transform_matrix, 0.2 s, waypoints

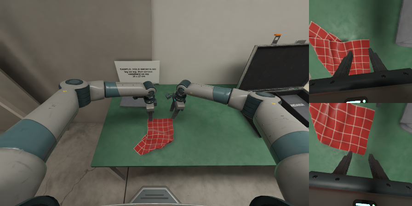R 646 -132 103, 0 15 -99, 99 10 2, 55. L 625 29 105, 0 -2 -100, 99 10 0, 52. Base. Head 0 49. Camera 136 -1 807, 66 0 -75, 0 -100 0
right matrix: -0.103 0.995 0.003 0.646 0.984 0.102 0.146 -0.132 0.145 0.018 -0.989 0.103; gripper: 0.055
left matrix: -0.103 0.995 -0.001 0.625 0.995 0.103 -0.015 0.029 -0.015 -0.002 -1.000 0.105; gripper: 0.052
base: 0.000 0.000 0.000
head: 0.000 0.849

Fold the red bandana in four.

right matrix: -0.014 1.000 -0.003 0.645 0.989 0.014 0.147 -0.131 0.147 0.000 -0.989 0.097
left matrix: -0.016 1.000 -0.002 0.642 1.000 0.016 0.003 0.031 0.003 -0.002 -1.000 0.099; gripper: 0.055
